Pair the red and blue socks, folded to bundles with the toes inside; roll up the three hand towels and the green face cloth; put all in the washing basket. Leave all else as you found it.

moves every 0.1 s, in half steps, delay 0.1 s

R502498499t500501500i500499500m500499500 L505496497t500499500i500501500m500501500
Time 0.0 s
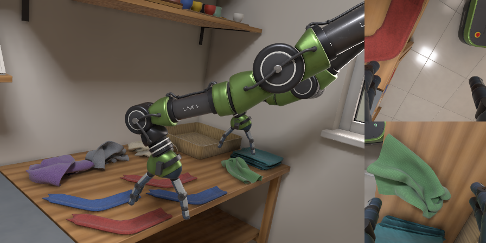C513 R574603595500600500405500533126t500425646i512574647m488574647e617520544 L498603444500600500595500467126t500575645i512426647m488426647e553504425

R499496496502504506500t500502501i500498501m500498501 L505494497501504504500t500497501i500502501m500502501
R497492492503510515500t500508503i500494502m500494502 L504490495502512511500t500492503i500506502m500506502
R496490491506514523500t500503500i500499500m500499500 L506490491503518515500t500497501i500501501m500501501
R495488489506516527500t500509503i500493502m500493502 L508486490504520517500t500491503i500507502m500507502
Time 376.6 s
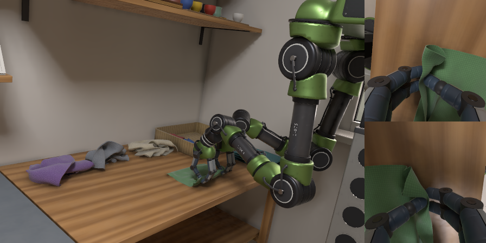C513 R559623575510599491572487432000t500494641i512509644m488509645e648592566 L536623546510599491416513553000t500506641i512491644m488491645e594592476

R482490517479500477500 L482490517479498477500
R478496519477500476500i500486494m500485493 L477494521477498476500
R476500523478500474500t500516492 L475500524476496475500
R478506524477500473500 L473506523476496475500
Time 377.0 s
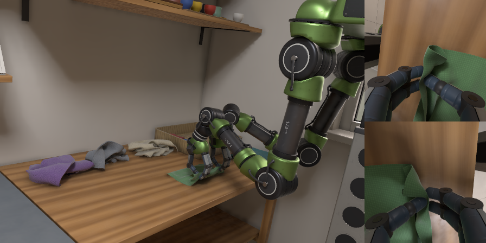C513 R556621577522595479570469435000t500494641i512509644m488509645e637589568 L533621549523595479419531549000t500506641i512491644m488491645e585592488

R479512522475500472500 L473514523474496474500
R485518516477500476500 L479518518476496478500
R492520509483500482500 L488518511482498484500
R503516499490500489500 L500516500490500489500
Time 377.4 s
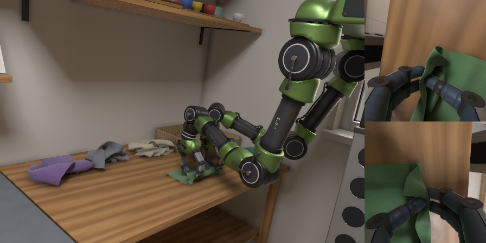C513 R552623581538586466563449441000t500494641i512509644m488509645e625585573 L528623552538586466424550541000t500506641i512491644m488491645e574590501

R514512490 L510512492496500495500
R518506487 L514508490
L510504492
hold
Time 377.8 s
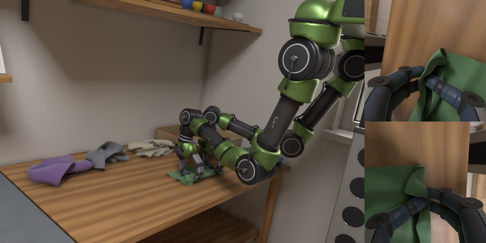C513 R553625580542583462560444443000t500494641i512509644m488509645e624584573 L529625552542583462426555539000t500506641i512491644m488491645e573589502

hold
hold
R499496502 L498494503
R495492504498500499500 L494490506498500499500
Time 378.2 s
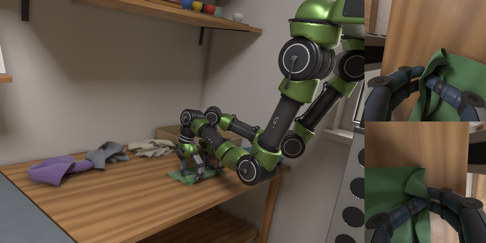C513 R554625579542583462560444443000t500494641i512509644m488509645e625584573 L529626552542583462426555539000t500506641i512491644m488491645e573590502

R493490507 L492488509
R492492509 L489490510
R491494511498500499500 L487494513498500499500
R489498510497500498500 L487498513
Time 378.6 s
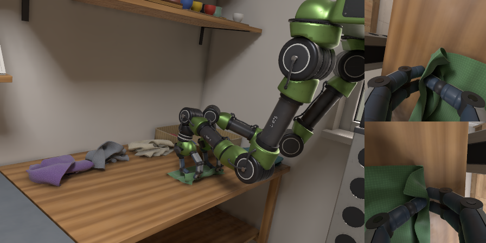C513 R553624580542582462560443444000t500494641i512509644m488509645e623584574 L528624553542582462426556538000t500506641i512491644m488491645e572589504

R488500511 L486500515497500498500
R488502511 L487502513
R492500509 L489500510
hold
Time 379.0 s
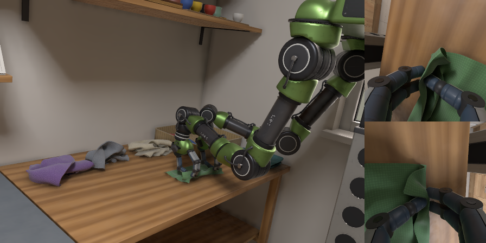C513 R550624582543581461559442445000t500494641i512509644m488509645e620582575 L525624556543581460427557537000t500506641i512491644m488491645e569587507

R502498501500500500500
hold
hold
hold
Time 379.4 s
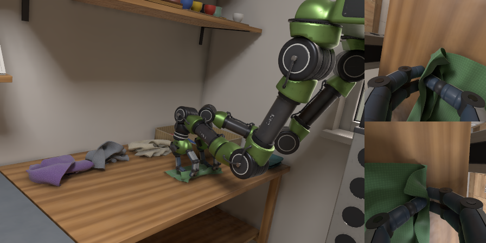C513 R550624583543581460559441445000t500494641i512509644m488509645e620582576 L524624556543581460427557537000t500506641i512491644m488491645e568587508

R501498503505500503500t500514493i500487495m500486494 L500498500505500503500t500486493i500513494m500513494
R498496503507500507500t500504498i500495498m500494497 L499498502509500508500t500496499i500505498m500505498
R498496503510500511500t500493503i500504501m500504501 L498496503511500512500t500507503i500496501m500496501
R498496503511500512500t500488504i500509502m500509502 L498496503511500512500t500513504i500491502m500491502
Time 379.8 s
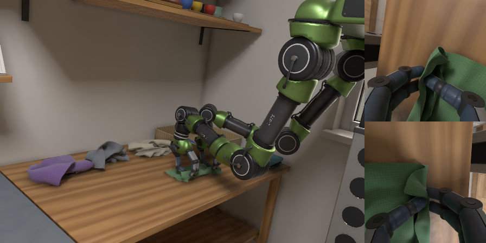C513 R549624583541583463560444443000t500493641i512509645m488509645e620582575 L524624557541583463426554539000t500507641i512491644m488491645e569588507

R497496505513500513500t500486504i500511502m500510502 L497496505511502512500t500514504i500490502m500490502
R496496507513500513500t500491502i500507501 L496496507513502513500t500509502m500493501
R493498507515500517500t500495501i500505501m500505501 L493496507517502518500t500505501i500495501m500495501
R492498509519500522500t500496500i500504500m500504500 L492498509519502522500t500504500i500495500m500496500
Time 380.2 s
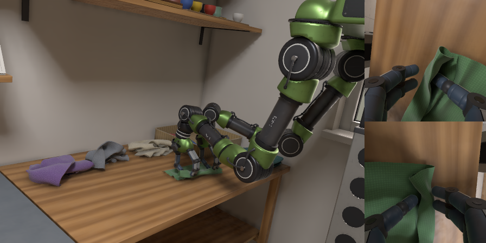C513 R548624585535589469564454439021t500480645i512518646m488518647e623583574 L523624558534589469422545543021t500520645i512482646m488482647e571589504

R489496510522500526500t500496500i500504500m500504500 L489498510523502524500t500504500m500496500
R488496511523500527500i500504500m500504500 L488496511523502524500t500504500i500496500m500496500
R486496515523500524500t500497500i500503500m500504500 L487496513523502524500t500503500i500497500m500497500
R484498514521500523500t500497500i500504500m500504500 L486496515521502523500t500503500i500496500m500496500
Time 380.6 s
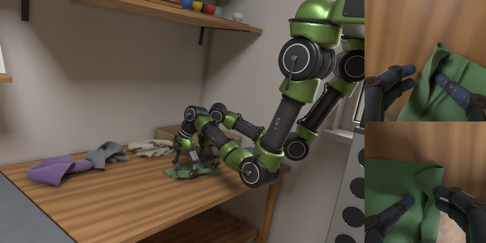C513 R546624587521596481570472434029t500476646i512523647m488523647e628586572 L520624560521596481418528549030t500524645i512477646m488477647e576590499

R483496515519500522500 L486496515521502523500
R487494513519500522500 L486494515519504522500t500502500
R491484511517500518500t500499500 L491486511517504518500
R495476504514500516500 L494476506515504514500
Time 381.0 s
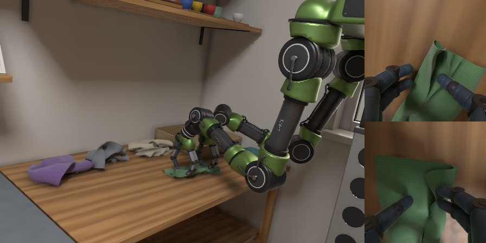C513 R543623590510599491572487432035t500473646i512526647m488526647e633588570 L517623562510599491416513553035t500527645i512474646m488474647e580591495

R499470502511500512500 L500470500511502512500
R505470496510500511500 L505470496510502511500
R515474488 L515474488
R525480480 L522480481
